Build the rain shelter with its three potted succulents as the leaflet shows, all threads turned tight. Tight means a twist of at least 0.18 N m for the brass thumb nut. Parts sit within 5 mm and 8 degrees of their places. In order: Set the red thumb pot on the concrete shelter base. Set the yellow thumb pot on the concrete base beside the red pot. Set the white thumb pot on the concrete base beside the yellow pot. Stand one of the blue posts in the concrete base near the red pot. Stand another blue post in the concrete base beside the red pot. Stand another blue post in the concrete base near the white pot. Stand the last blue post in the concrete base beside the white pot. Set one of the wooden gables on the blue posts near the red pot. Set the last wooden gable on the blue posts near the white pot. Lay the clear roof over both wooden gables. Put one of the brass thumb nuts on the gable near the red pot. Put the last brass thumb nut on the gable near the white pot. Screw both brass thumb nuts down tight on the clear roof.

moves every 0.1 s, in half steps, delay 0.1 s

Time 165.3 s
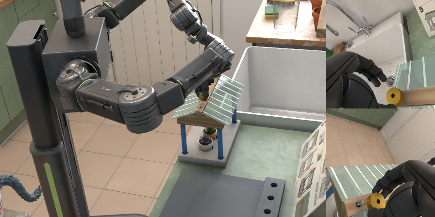C532 R513700571500600500467500594020t512524604i520555605m505557605r492536547l482535543e471662498 L527699620500600500401500484036t513485604i520437605m505436605r492466556l482467550e482638688

R492500499t502510498 L497514501e500494494
R492500499 L497514501e500496494
R492502499 L497514501e500496494
R492502499 L497514501498500499500e500496494
R492502499 L497514501e499494491
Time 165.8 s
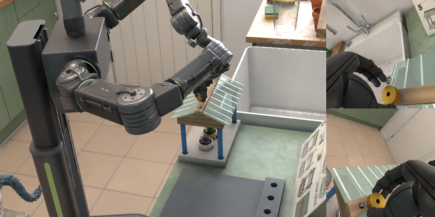C532 R511700570500600500467500594020t513523604i520555605m505557605r492536547l482535543e470662497 L527702620500600500401500484036t513485604i520437605m505436605r492466556l482467550e482637687

R488504497 L497514501e499492491
R489504495 L497514501e500494489
R491508496
R492510499
R496512500
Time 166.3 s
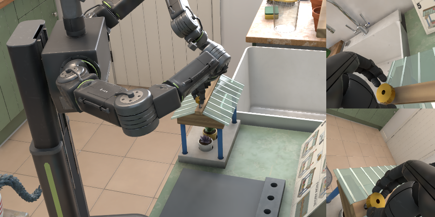C532 R510701569500600500467500594020t513523604i520555605m505556605r492536547l482535543e469663496 L527705620500600499401500484036t513485604i520437605m505436605r492466556l482467550e482635685

R497512503
R497512501
R497498501
Rt500511497
hold
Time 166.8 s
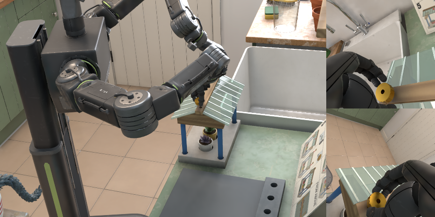C532 R510703569500600500467500594019t513523604i520554605m505556605r492536547l482535543e468664496 L527705620500600499401500484036t513485604i520437605m505436605r492466556l482467550e482635685

hold
hold
hold
hold
R498496504
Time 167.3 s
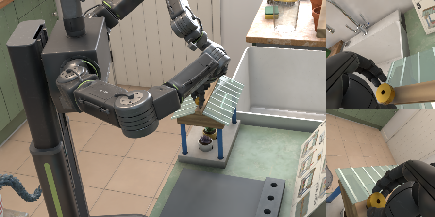C532 R510702569500600500467500594019t513524604i520555605m505556605r492536547l482535543e468664496 L527705620500600499401500484036t513485604i520437605m505436605r492466556l482467550e482635685

hold
hold
R498498504
R498500504
R498504504
R499506502
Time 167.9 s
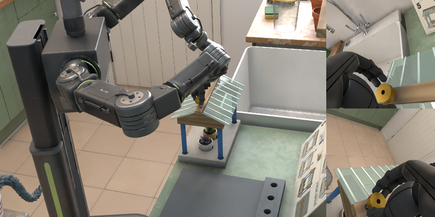C532 R510702570500600500467500594019t513524604i520555605m505556605r492536547l482535543e469664496 L527705620500600499401500484036t513485604i520437605m505436605r492466556l482467550e482635685

R497508501
R497510501
R497510501
R497510501t499510497i499496499m501494498
R497508501
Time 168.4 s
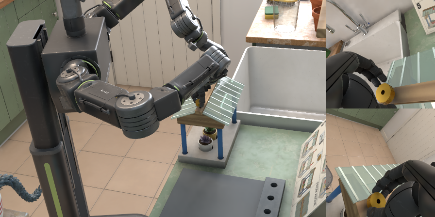C532 R510704570500600500467500594019t513524604i520555605m505556605r492536547l482535543e469664496 L527705620500600499401500484036t513485604i520437605m505436605r492466556l482467550e482635685

hold
hold
R497500503500506500500 L497500503500504500500t500499500i500501500m500501500
R498498506500510500500 L497500503500508500500t500493500i500507500m500506500
R498496506500516500500 L497500503500512500500t500488500i500512500m500512500
R497498503500522500500 L498498504500518500500t500491500i500509500m500509500
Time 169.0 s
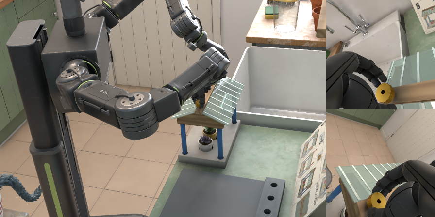C532 R510705570500600500469500595019t512524604i520555605m506557605r492536547l482535543e469665496 L527705620500600500401500486032t513483604i520438605m505438605r492466556l482467550e482635686

R497498501500554500500 L498498504500540500500t500496499i500502499m500502499r500500499l500500499
R497500501500588500500e449492466 L497500501500564500500t501492497i500501498m500501498r500500498l501500498
R497500501500614500500t503510498 L497500501500584500500t500489497i499503499m500503498r500500497
R497500503501626498500 L497500501500594500500i499504499l501500498e484532565
R497500503503630499500 L498500504498598499500i499506499m500506499r500500498l501500498
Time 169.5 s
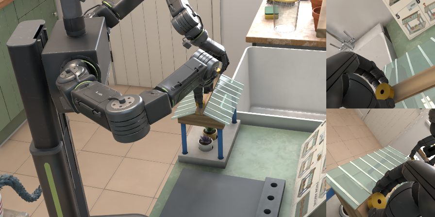C532 R510705570500600499510501600019t510524604i520554605m506557605r492536547l482535543e462664491 L527705620499600500401499515020t514476604i520444605m506443605r492466554l482467549e480638693

R497500503503630499500 L498500504498598499500t499490497i499507498r500500498
R497500503503632499500e498468506 L501500503498600499500r500500498l500500498
R498500504501632498500 L501500503498598499500m499506498r500500498l500500498
R501500503502634496500e547448543 L501500503496600498500
R500500504500634496500e562416569 L501500503496598498500i500505499r500500498l500499498
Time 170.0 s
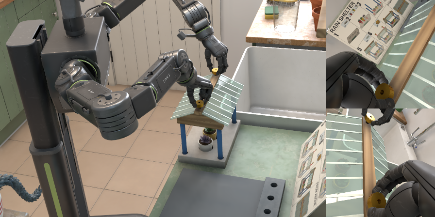C532 R509705570498600499584502555019t512524604i520554605m506557605r492536547l482535543e458659489 L527705620499600501432498574019t513476604i519445605m505444605r492467551l482467546e479646703

R501500503499634497500t503511497m499494498e564380601 L499500502496600500500
R499500502497632497500e555348632 L498500499497600501500
R498500499496634498500e539336661 L498500499497600501500r500499499l500499499
R500500496496634498500e520340684 L498500499497600501500
R498500495496636500500e503358699 L498500499497600501500
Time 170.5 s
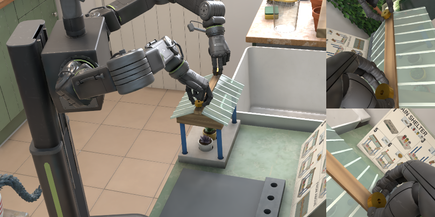C532 R510705571499600502595502468019t512524604i520555605m505557605r492536547l482535543e468636508 L527705620500600501493499600019t513476604i520445605m505444605r492466549l482466544e484659702

R498500495496632500500e491384702 L496500498499598502500e539520432
R500498496496620498500e490424674 L496500498500588500500t499490497r500499499e534496430
R501498498496602498500 L496500498500574500500e522460433
R499500497496568498500 L497500497500550500500e513458447
R498500499498536499500
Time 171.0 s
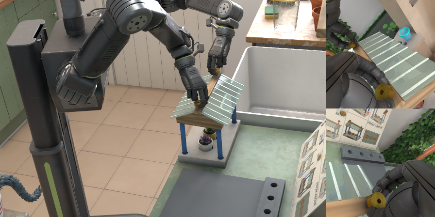C532 R510705570500600501538501408019t513524604i520555605m505557605r492536547l482535543e467615542 L527705621500600500554500584019t513476604i520445605m505444605r492465547l482465543e491662691

hold
hold
L497500501
hold
R498500499500498500500t501505499i499498499m500497499 L498500499500498500500t499495499i500502499m500503499
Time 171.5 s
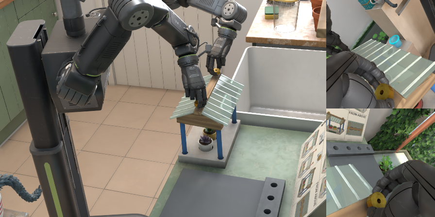C532 R510705570500600500523500403019t513524604i520555605m505557605r492536547l482535543e468615546 L527705620500600500563500577019t513476604i520445605m505444605r492465547l482465543e491658687

R498500499500492500500t499500500i500499500m500499500 L498498499500492500500t501500500i500501500m500501500
R498498499500484500500t500499500i500501500m500501500 L498498499500484500500t500501500i500499500m500499500
R498498499500476500500t500499500i500502500m500502500 L497498501500476500500t500501500i500498500m500498500
R498498499500452500500t500498500i500503500m500503500 L497498501501454498500t500502500i500497500m500497500e482484534
R498498499500418500500t500497500i500503500m500503500 L497498501501420498500t500503500i500497500m500497500
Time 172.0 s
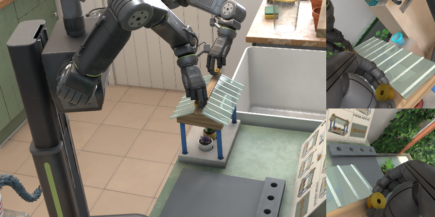C532 R510705570500600500530500405022t513522604i520556605m505558605r492536547l482535543e467615545 L527705620500600500558500582023t513478604i520444605m505443605r492465547l482465543e490657689

R496498498500388500500t500495500i500505500m500504500r500500501l500499502e473506409 L496498498501390498500t500504500i500495500m500496500r500501503l500500502e452452562
R494498500500370500500r500498505e480536362 L496496498500372500500t500504500l500501503
R493498501500364500500t500497500i500503500m500501500r500499504l501498505e486574327 L496496498498366499500i500497500r500502504l501502503
R496500500503364499500t500498500l500499502e488616306 L496496498498366499500m501499500r500500505l500501504e442398508
R499500497503368499500r500498503l500500501e482648310 L497496497496372498500e446384473
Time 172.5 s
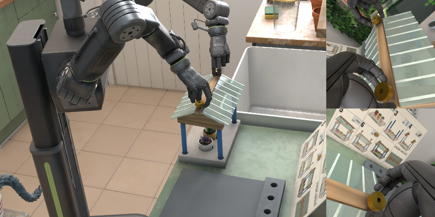C532 R510705571499600499585501447032t513517604i520562605m506563605r492535551l482534545e463618526 L527705621500600502492498600032t513483604i520438605m505438605r492466551l482467546e482647699

R500498496503376497500r500498503l500500501e473660332 L495496496496380498500l500500503
R500498496502384496500e463640370 L495496496496386498500r499500502e439348372
R500498494502388496500 L495496502498390499500e446374365
R500500496501390498500r500501501l500500501 L496496505499390497500r500500501e470428401
R499498497503384499500l500500501 L500498506501386498500e502482442
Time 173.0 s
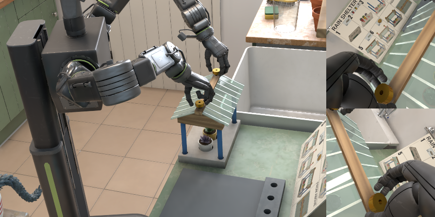C532 R509705570499600499596501529033t513516604i520562605m505562605r492533554l482533548e458644496 L527705619499600500421499561033t513484604i520438605m506438605r491466555l482467550e470621685

R501498503503376499500l500500501 L503498503502378496500e535522469
R503498503503376499500r500500501l501500502 L503498503502378496500e554544475
R503496503505386498500 L502496501502388496500e560552475
R501496503504410500500 L500496500502412496500
R498496504504444500500 L497498501501444498500
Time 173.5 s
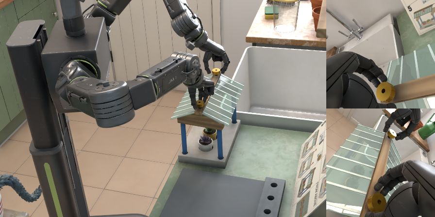C532 R510705570500600498544502590033t513516604i520562605m505562605r492534556l482533550e456653490 L527705620499600499401499486033t513484604i520438605m506437605r492466556l482467550e475623676

L495498502
hold
R497498503
hold
Rt500502500i500498500m500498500 Lt500499500i500501500m500502500
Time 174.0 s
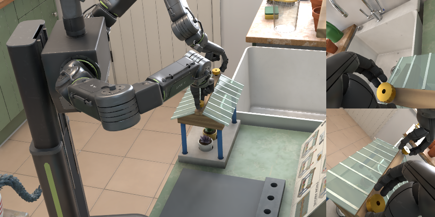C532 R510705570500600500521500598033t513516604i520562605m505562605r492533556l482533550e459655491 L527705620500600500407500462033t513484604i520438605m506437605r492466556l482467550e478625673

R497500501500506500500t500507500i500492500m500492500 L499500502500506500500t500493500i500507500m500508500
R497500501500510500500t500509500i500491500m500491500 L499498502500510500500t500489500i500511500m500511500
R497498501500516500500t500505499i500498499m500498499r500500499l500500499 L497498501500516500500t500498500i500501500m500501500
R497498503500522500500t501509498i499497499m500497498r500500498l500500498 L497498503500522500500t500495499i499500500m499501499r500500498l500500499
R497500501500552500500t501511497i499496499m499495498r500500497 L497500503500552500500t501491497i499501499m499503498l500500498
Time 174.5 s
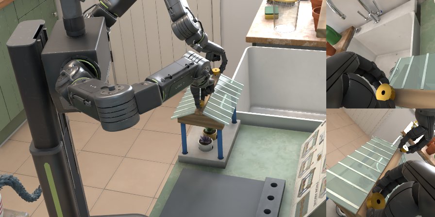C532 R510705570500600500526500597022t512522604i520555605m506556606r492534556l482533550e458655491 L527705620500600500406500466022t513478605i521445605m506444606r492466556l482467550e478625674

R497500501498588499500l500500498 L498500504500588500500t500490498i499504499r500500497l501500498
R497500503498620499500i500495499m500493498r500500497l500500498e485474500 L498500504500618500500t500490498i499506499m500507498l501500498
R496498505500634500500t502509498m500493498 L497500503498632499500t499491498r500500498l501500498
R498498506501640498500r500500498l501500498 L497500503498638499500r500500498l500500498e497578610
R500500504502642496500t502510498r500500498 L499500502496640498500t499490497r500500498l500500498
